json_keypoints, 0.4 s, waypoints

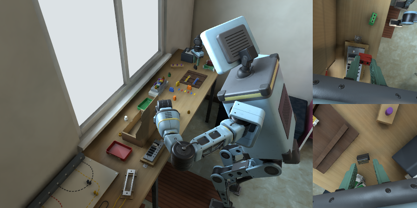R 561 -563 836, 0 0 -100, 82 -58 0, 39. L 435 307 897, -1 0 -100, -100 8 1, 25. Base. Camera 49 1129 1941, 35 -66 -67, -89 -46 -1
{"right": {"points": [560.7, -563.6, 955.7, 537.2, -546.5, 835.6, 585.2, -580.5, 835.8]}, "left": {"points": [435.5, 307.0, 1017.2, 412.3, 308.8, 897.4, 457.0, 305.3, 897.0]}, "base": [0.0, 0.0, 0.000]}

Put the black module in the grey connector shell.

{"right": {"points": [560.8, -563.7, 956.0, 537.2, -546.7, 835.9, 585.3, -580.6, 836.1]}, "left": {"points": [451.9, 397.3, 1011.6, 440.9, 398.3, 891.7, 461.1, 398.1, 891.6]}, "base": [-0.2, 0.2, 0.000]}
